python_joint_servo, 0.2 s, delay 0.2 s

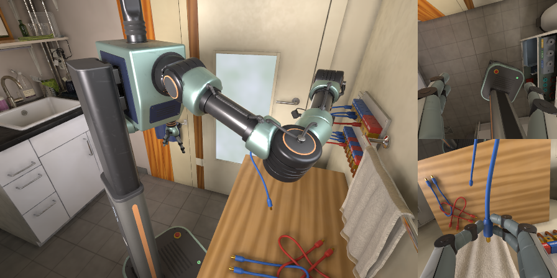R joints 10 69 111 74 -107 1, 417 -462 1114, 0 0 -100, 94 33 0, 9, tips 0 -13 143, 12 12 146, -12 14 146. L joints -26 5 121 5 -95 107, 273 254 838, 0 0 -100, 25 -97 0, 126, tips 0 75 145, 12 -74 147, -12 -74 147. Torso joints 825. Base. Camera -244 -714 1523, 55 67 -51, 77 -64 -2
right.servo_j([0.173, 1.209, 1.929, 1.286, -1.860, 0.013])
right.gripper.move(0.009)
right.move_thumb(0.000, -0.013, 0.143)
right.move_index(0.012, 0.012, 0.146)
right.move_middle(-0.012, 0.014, 0.146)
left.servo_j([-0.461, 0.095, 2.119, 0.084, -1.652, 1.872])
left.gripper.move(0.126)
left.move_thumb(0.000, 0.075, 0.145)
left.move_index(0.012, -0.074, 0.147)
left.move_middle(-0.012, -0.074, 0.147)
torso.move(0.825)
base.move(0.000, 0.000, 0.000)

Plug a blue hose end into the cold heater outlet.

right.servo_j([0.185, 1.191, 1.924, 1.273, -1.877, 0.007])
right.gripper.move(0.000)
right.move_thumb(0.000, 0.018, 0.124)
right.move_index(0.012, -0.015, 0.132)
right.move_middle(-0.012, -0.012, 0.133)
left.servo_j([-0.457, 0.096, 2.115, 0.086, -1.653, 1.872])
base.move(0.003, 0.000, 0.007)
